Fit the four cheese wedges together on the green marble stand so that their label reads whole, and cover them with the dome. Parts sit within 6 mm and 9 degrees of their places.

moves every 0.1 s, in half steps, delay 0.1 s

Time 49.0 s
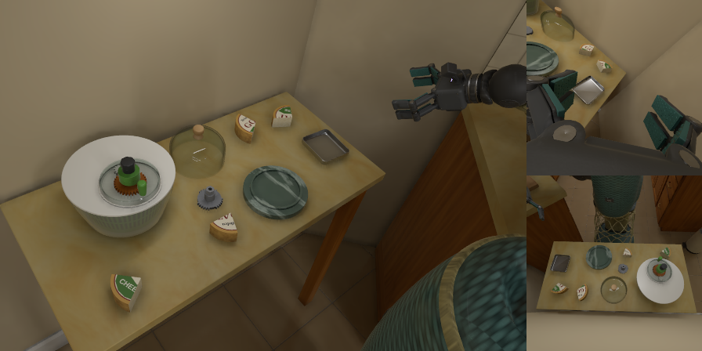C546 R608637460434555551548479585112e761634411

hold
R485506509500498498500
R463514521497496496496e476448524
R439524533494490491500e455418542
R420532544491480485500e434392554
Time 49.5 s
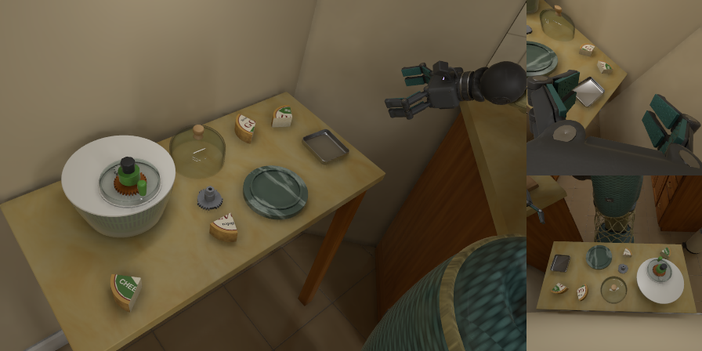C546 R601640464434558547544479587108e756623416

R413536548491474481497e418382557
R415536547489472482494
R417538547488472480500
R417542549488472480500
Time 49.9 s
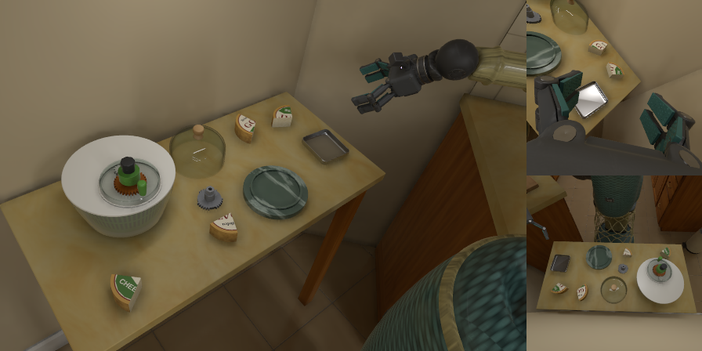C546 R582648475436571528522482596102e735599429

R417546549488472480497
R419546548488474480494
R421548546488474480500
R420552544489472482500
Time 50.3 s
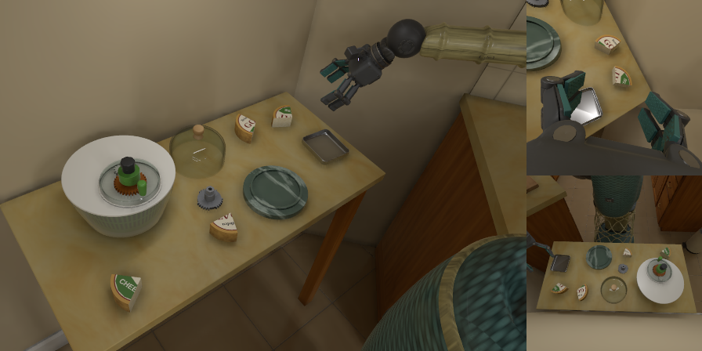C546 R564659486444583508499490599096e709592444

R424554544489472482500
R428556543491474481500
R439552535494482487500
R451544525497490492497
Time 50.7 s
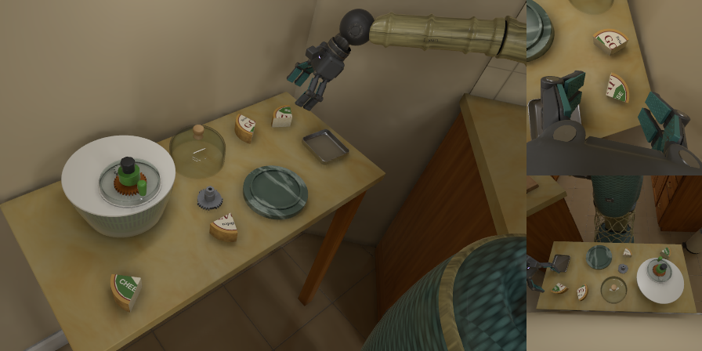C546 R548671495456589491479499598096e684596456

R472526517
R489510508
R498500502
R500500498500500500500
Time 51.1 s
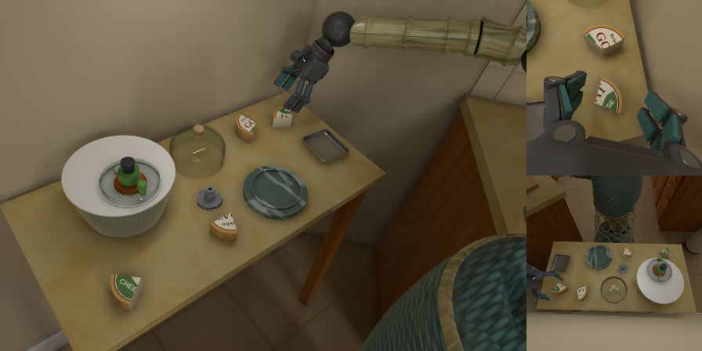C546 R545675497457590490478500598093e678598458

hold
hold
hold
hold
R500518500
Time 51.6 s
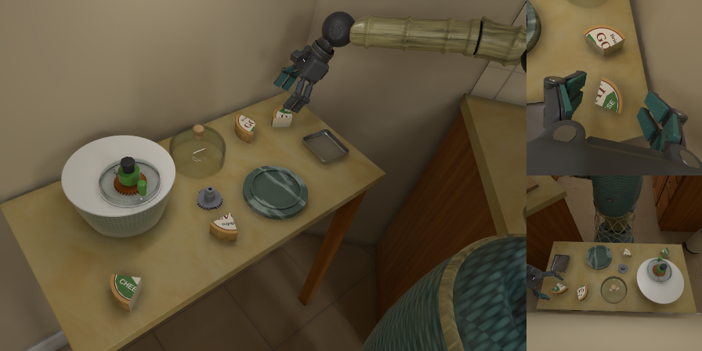C546 R544675497457590490478500597093e678598458

R502540500502500500492
R504554499
R502554500500500500480
R500546500
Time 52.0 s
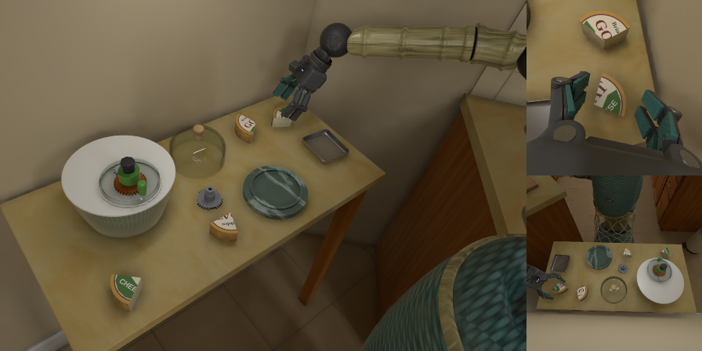C546 R545686497457590490478500597074e678602459

R500534500
R500516498
R500504498
hold
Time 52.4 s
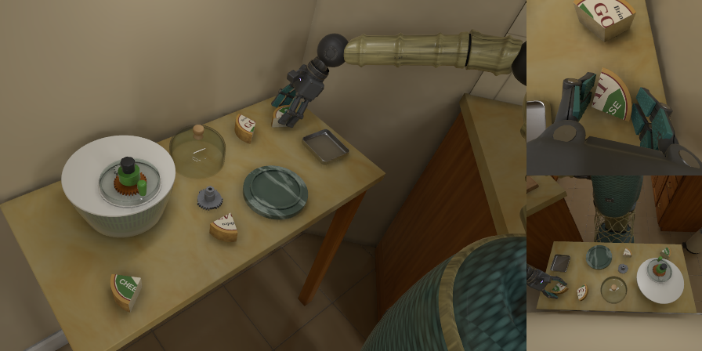C546 R545690497457590490478500597069e677604460

R500500500500500500484
hold
hold
R500498498500500500494
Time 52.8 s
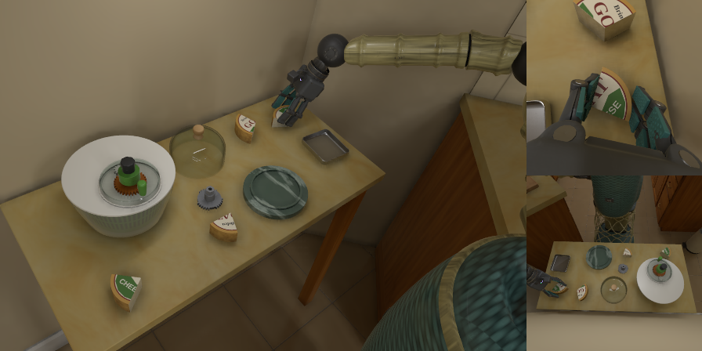C546 R545691497457590490478500597057e677604460

hold
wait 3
R498498498
hold
hold
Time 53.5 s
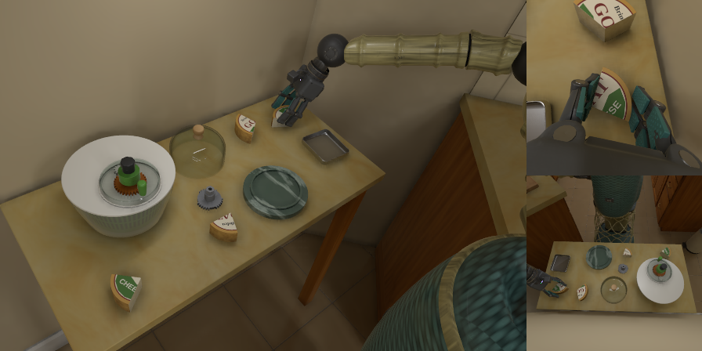C546 R545690497457590490478500597056e677604460

hold
R499470494500504500500
R500446488500512500500
R500442478500522500500
R499458470500532500500
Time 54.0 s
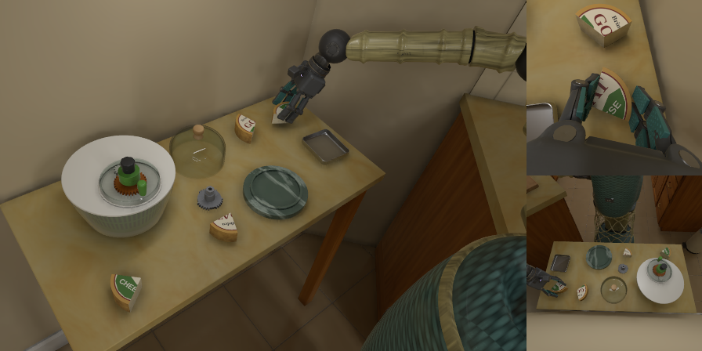C546 R545683495457590493484500599056e679598458

R500472467500536500500
R500480465500536500500
R499484462500536500500
R499488462500536500500e480426465
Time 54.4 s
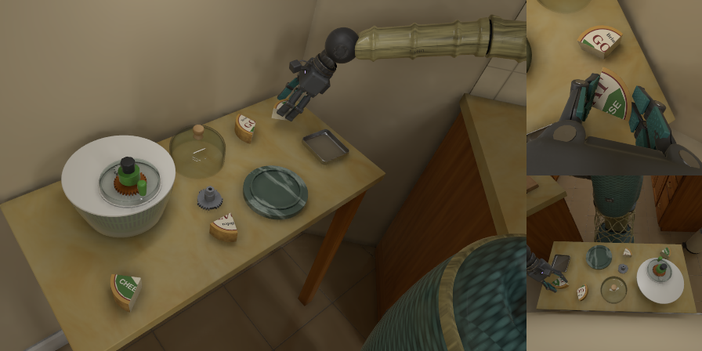C546 R545678488456590505511500599056e679585452

R499492462500536498500e471422462
R499492460500538498500e465426461
R499496462500538500500e458426457
R499498462500536500500e451426454
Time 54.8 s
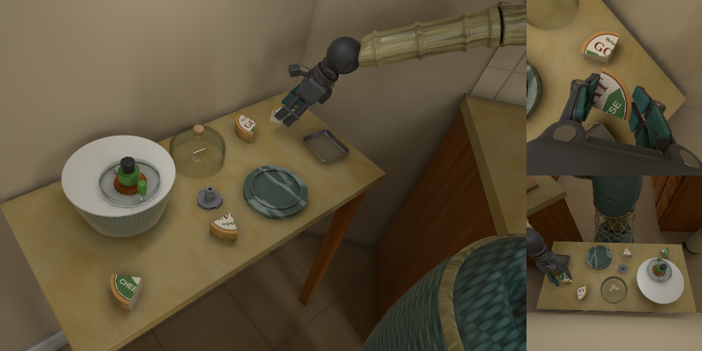C546 R545676479460590517539500592056e672568443

R499498460500536500500e445426451
R499498460500538500500e440428447
R499498460500538500500
R501498459500538498500
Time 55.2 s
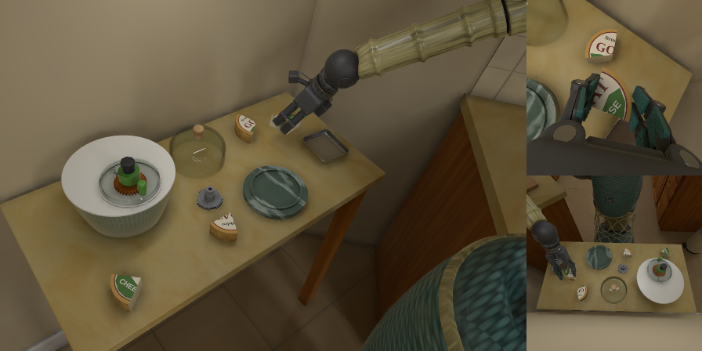C546 R545676471466590528563500578056e659553431

R501498461500538498500
R499498460500536500500
R499498460500536500500
R501500459500538500500
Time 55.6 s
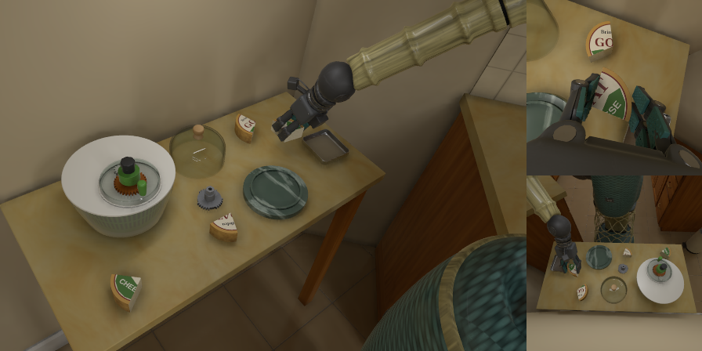C546 R545676462475590536582500557056e645542419

R499500462500538500500
R499500460500536500500
R499498460500536500500
R501498459500536500500
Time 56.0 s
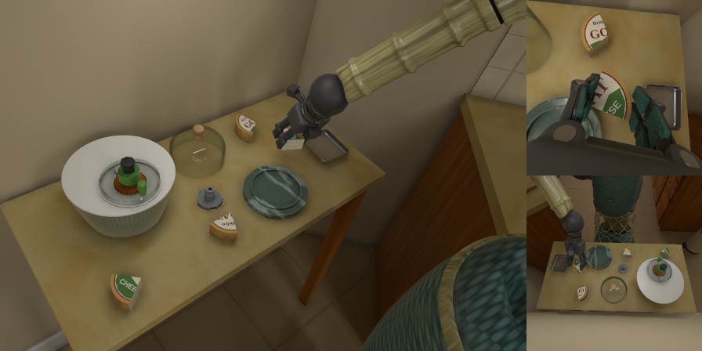C546 R545676453486590542595500532056e632536408

R501498459500536500500e449482452
R501500459500536500500e451486454
R501500459500536500500e456490459
R499500460498538500500e459492464
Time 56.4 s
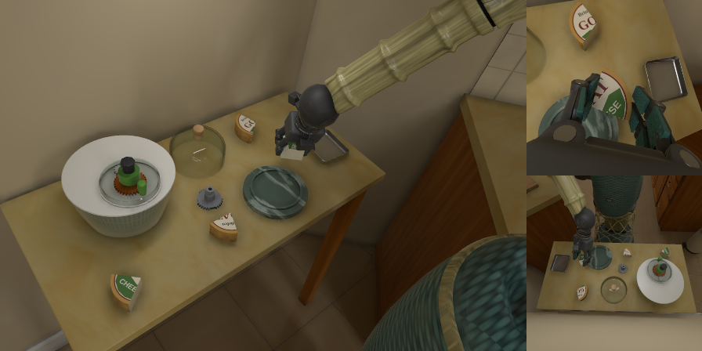C546 R546676444498590544600500504056e622532397

R499500460498538500500e462494468
R501500459500536500500
R501502457500536500500
R500502455500534500500
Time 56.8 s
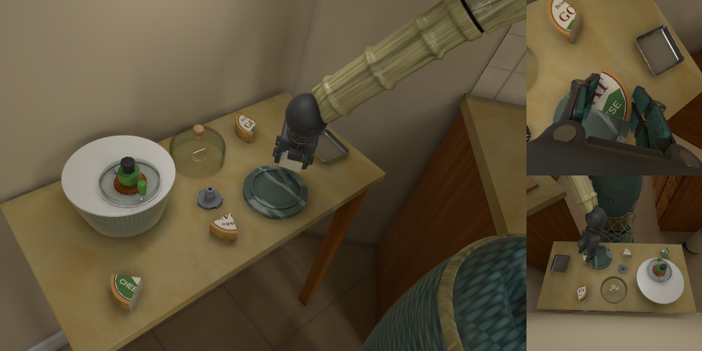C546 R546676435511590542597500475056e613531390

R500506453500528500500
R500510453500520500500
R501508469500510498500
R500502488498504500500
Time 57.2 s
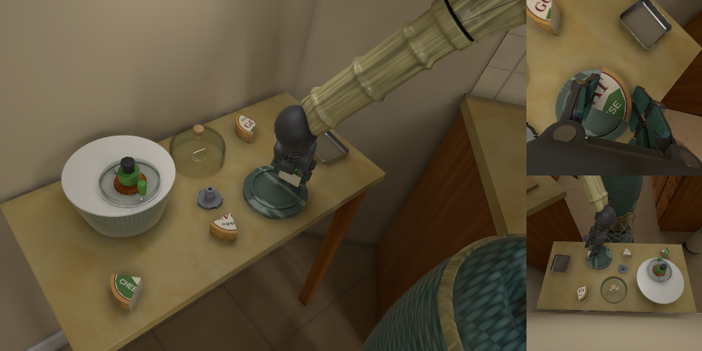C546 R546678425519590540591500457056e607531384

hold
hold
hold
R497510496
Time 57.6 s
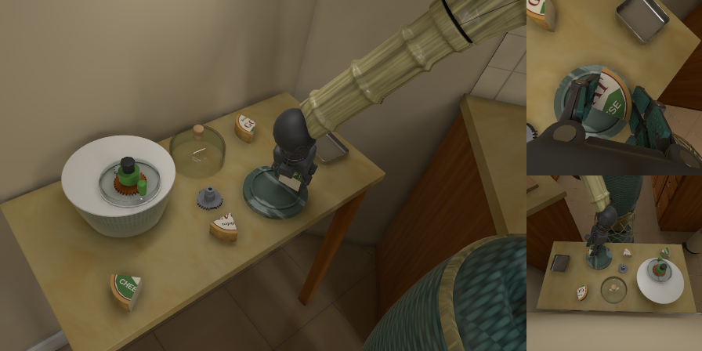C546 R546678425519590539590500457056e608531385

R497522496500498500500
R498528498
R500524498500498500500
R502520500
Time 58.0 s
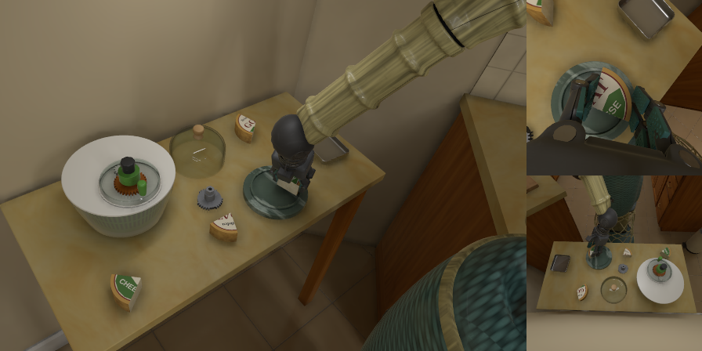C546 R546683424518590539591500458056e604533385

R502514500
R502508500
R502504500
R502502502
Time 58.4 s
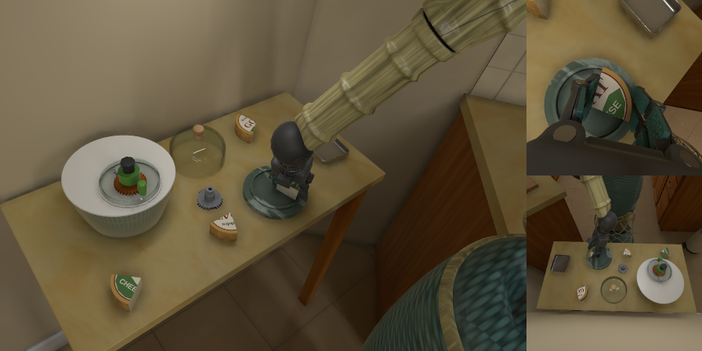C546 R546685424518590539591500458056e602534385

hold
R502502500
hold
R500500500500500500500
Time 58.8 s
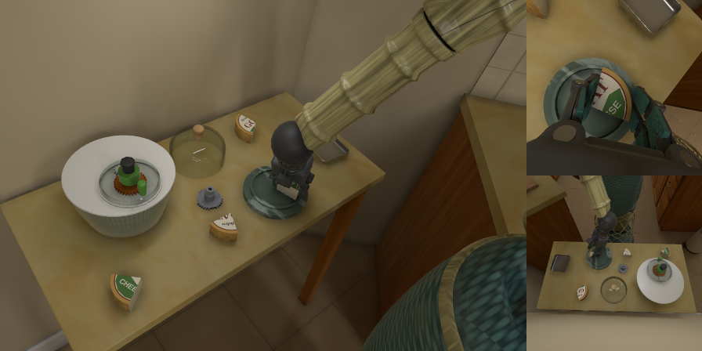C546 R546685424518590539591500458056e602534386

hold
hold
hold
R500500500500500500510
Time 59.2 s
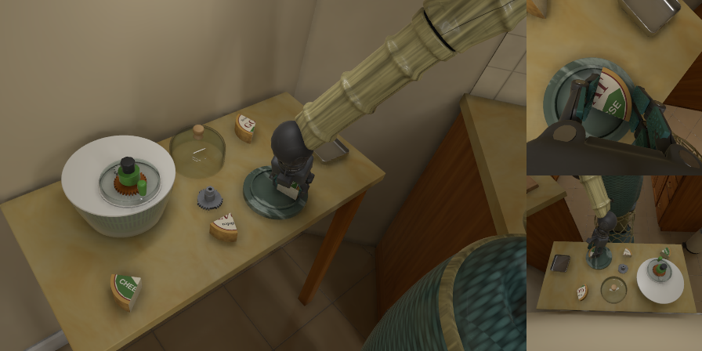C546 R546685424518591538591500458056e602534386

R500500500500500500507
R502502500502500500500
hold
R500498500
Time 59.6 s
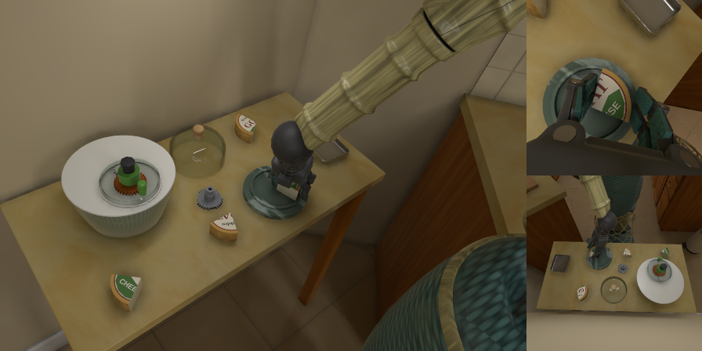C546 R547686424519590539591500458063e602534386

R500476500
R498446500
R490426490500498500500
R478422477500494500500
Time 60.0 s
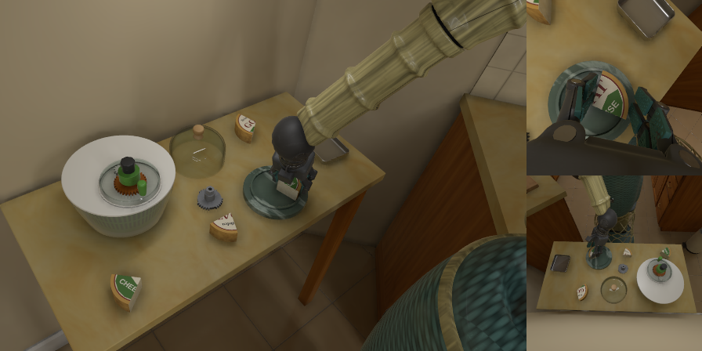C546 R546678424518590539591500458063e610530384

R457442463500482500500
R441468449500470500503
R436488446500466498500
R441496449500464500504
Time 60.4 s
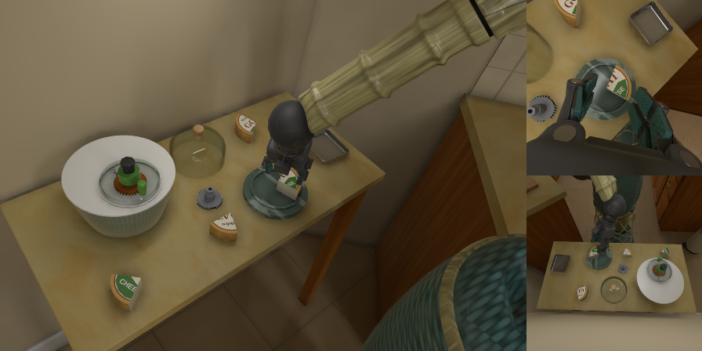C546 R536667415512590542596500473066e612528381

R443500451500462500500
R445500453500462500500
R443502453500462500500
R443502451498462500503
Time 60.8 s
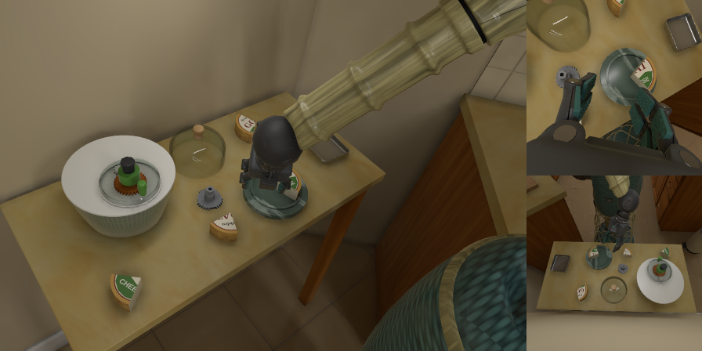C546 R523667405500590544600499501067e608529380

R445500451498462500500
R445500453500462502500e482506499
R443502451500462502500e480508499
R443500451500462500503e481512507
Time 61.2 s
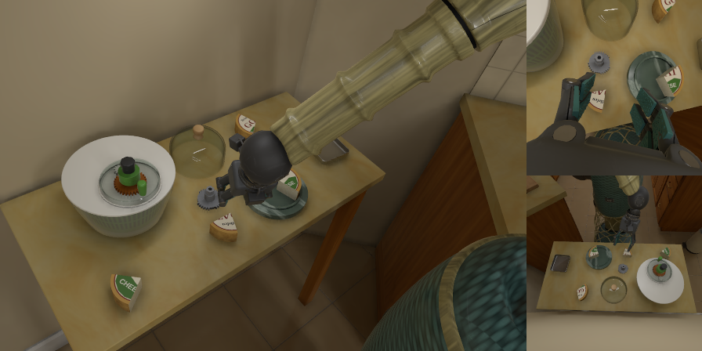C546 R511667394487590542595499530070e603531381

R445500453498462500500e482514511
R445500453498464500500e480514514
R445500451500464500500e478518516
R445502451500462500503e479520518
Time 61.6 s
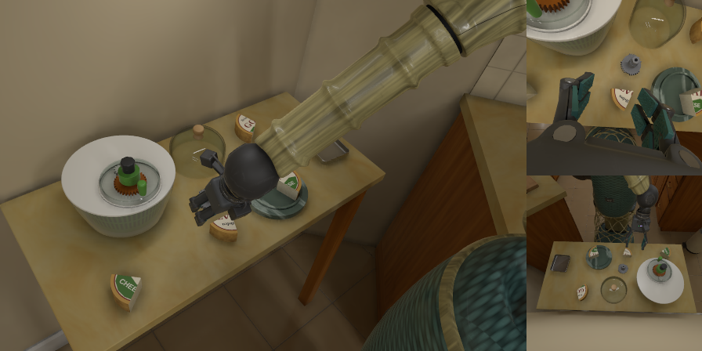C546 R498667383476590536583499556073e598535383

R445500453498462502500e477520522
R445498453498462502500
R445500451500462500500
R443502451500462500504
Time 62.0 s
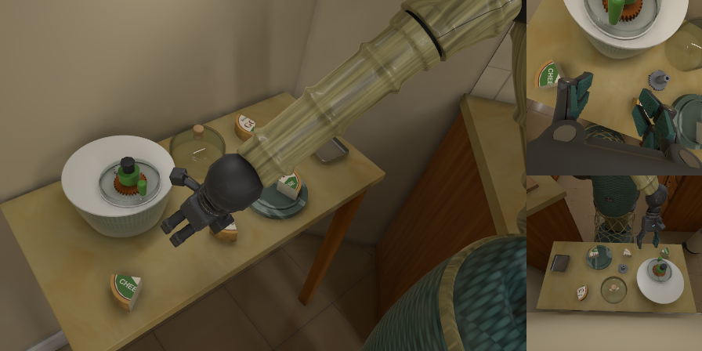C546 R486667372467590528563500578076e593540388

R443502451500462502500
R445502453498462502500
R447502450498464500500
R445506451500464500500
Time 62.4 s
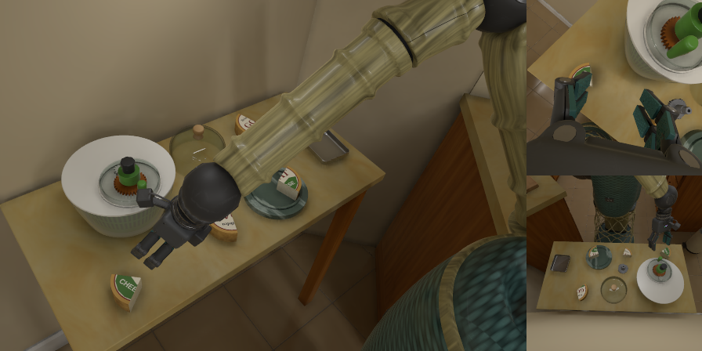C546 R474667361460590517538500592080e585548394

R443518451500462500500
R445532451498464500503e450552517
R457544465498474502500e456544504
R476548476500486502500e463532496
